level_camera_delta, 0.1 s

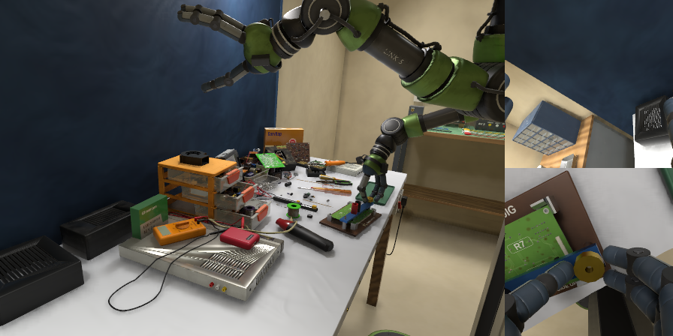R 418 413 1022, 1 100 1, 87 -1 49, 24, tips 0 -22 145, 12 20 146, -12 20 146. L -98 -20 628, -99 9 15, 15 83 53, 126, tips 0 75 145, 12 -74 147, -12 -74 147. Base. Camera 475, 1 30 95, 100 -3 0

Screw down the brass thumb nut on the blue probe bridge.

R499498499499424500503t500500500i500501500m500502500 L500500500
